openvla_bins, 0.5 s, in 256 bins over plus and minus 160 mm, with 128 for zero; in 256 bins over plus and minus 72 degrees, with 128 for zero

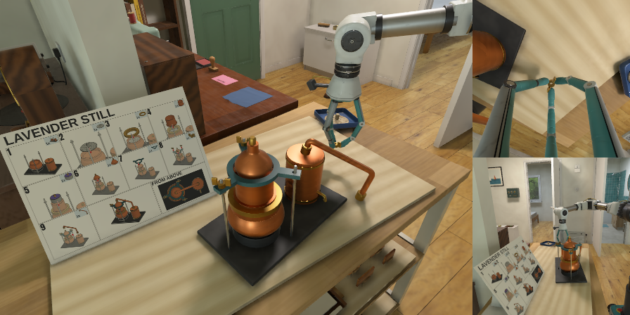R 285 -41 852, 6 81 58, 76 -42 50, 14, tips 0 -12 199, 11 7 199, -13 8 198. Base. Camera 1329, -7 -81 -58

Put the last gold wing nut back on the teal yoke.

103 82 54 124 86 98 0 128 128 128 128 128 128 128 128 128 128 128 128
